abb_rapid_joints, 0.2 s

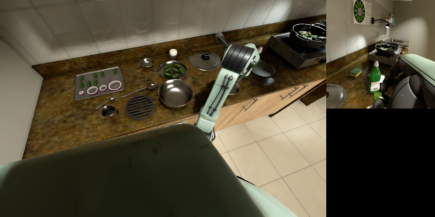R joints -52 37 126 -14 -105 42, 479 480 1141, 14 55 -82, 97 10 24, 9, tips 23 36 129, 24 74 131, 8 54 76, -14 52 67. Torso joints 560. Base. Head 76 58. Camera 46 67 1526, 13 51 -85, 97 -24 0
MoveAbsJ [-52.1,37.2,126.2,-14.5,-104.9,42.1], vmax, fine, tool0;
g_MoveTo 9.3;
Set_thumb [23.5,35.7,129.3];
Set_index [23.8,74.1,131.0];
Set_middle [8.4,54.1,75.6];
Set_ring [-13.5,52.2,67.0];
Set_torso [560.2];
Set_base [0.0,0.0,0.0];
Set_head [76.1,58.0];

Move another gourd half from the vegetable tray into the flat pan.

MoveAbsJ [-52.0,37.2,126.2,-14.4,-104.9,42.1], vmax, fine, tool0;
g_MoveTo 0.0;
Set_thumb [24.0,41.9,127.2];
Set_index [24.7,68.9,128.7];
Set_middle [8.4,53.6,75.3];
Set_ring [-13.5,52.2,66.9];
Set_base [35.2,0.1,0.3];
